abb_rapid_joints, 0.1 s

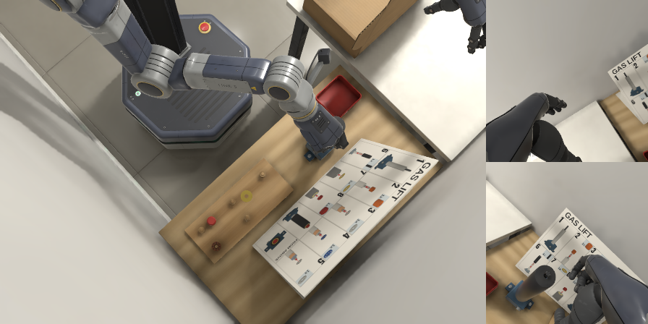R joints -13 31 -16 82 -7 -78 23, 564 -25 241, 0 0 -100, 100 8 0, 34, tips 16 12 114, 16 78 110, 6 44 75, -10 40 66, -21 39 60. L joints 3 54 12 81 -2 -98 -14, 618 274 405, 0 0 -100, -100 0 0, 96, tips 15 12 123, 21 -106 124, 4 -106 125, -13 -107 122, -28 -104 102. Torso joints 686. Camera 613 -333 1351, -12 13 -98, 73 68 0
T_ROB_R: MoveAbsJ [-12.8,30.7,-15.6,82.5,-6.6,-77.9,23.2], vmax, fine, tool0;
T_ROB_R: g_MoveTo 33.8;
T_ROB_R: Set_thumb [15.8,11.8,114.2];
T_ROB_R: Set_index [16.0,77.8,110.3];
T_ROB_R: Set_middle [6.0,43.5,74.6];
T_ROB_R: Set_ring [-10.0,40.2,66.2];
T_ROB_R: Set_little [-21.4,38.9,60.1];
T_ROB_L: MoveAbsJ [2.9,53.8,11.8,81.2,-1.7,-98.0,-13.9], vmax, fine, tool0;
T_ROB_L: g_MoveTo 96.0;
T_ROB_L: Set_thumb [15.0,12.0,123.1];
T_ROB_L: Set_index [21.1,-105.6,124.2];
T_ROB_L: Set_middle [4.0,-106.2,125.3];
T_ROB_L: Set_ring [-12.6,-106.9,121.5];
T_ROB_L: Set_little [-28.2,-104.4,102.2];
Set_torso [686.1];

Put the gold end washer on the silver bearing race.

T_ROB_R: MoveAbsJ [-7.9,24.4,-14.4,84.6,-5.4,-72.9,18.1], vmax, fine, tool0;
T_ROB_R: g_MoveTo 28.0;
T_ROB_R: Set_thumb [15.8,14.8,111.2];
T_ROB_R: Set_index [16.0,77.8,109.3];
T_ROB_R: Set_middle [6.4,43.9,75.2];
T_ROB_R: Set_ring [-10.0,40.4,65.7];
T_ROB_R: Set_little [-21.4,38.9,59.1];
